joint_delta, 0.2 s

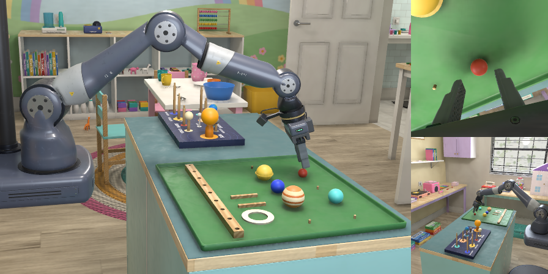R joints 13 63 44 0 56 0, 733 -155 55, 29 -6 -96, 22 97 0, 44. Torso joints 447. Base. Camera 104 -1400 523, 26 92 -29, 97 -26 3

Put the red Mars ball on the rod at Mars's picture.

R499500500499499501500 B500500500
